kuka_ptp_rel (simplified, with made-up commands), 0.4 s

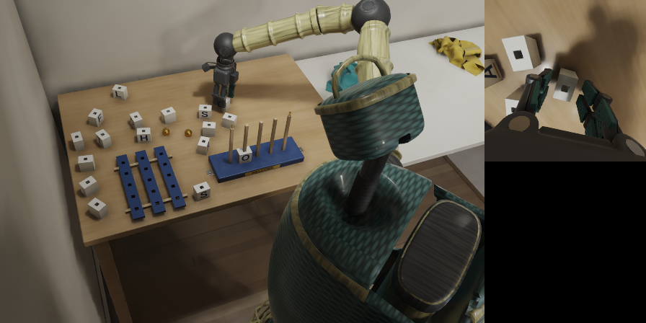R joints 131 53 32 99 -69 -65 19, 741 -440 53, 1 0 -100, 18 -98 0, 56. Torso joints 588. Base. Camera -58 623 1178, 36 -56 -75, -80 -60 6

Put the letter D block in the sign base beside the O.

PTP_REL {A1 -0.14, A2 -0.04, A3 0.08, A4 -0.09, A5 0.05, A6 0.02, A7 -0.53}
GRIP(20.7)
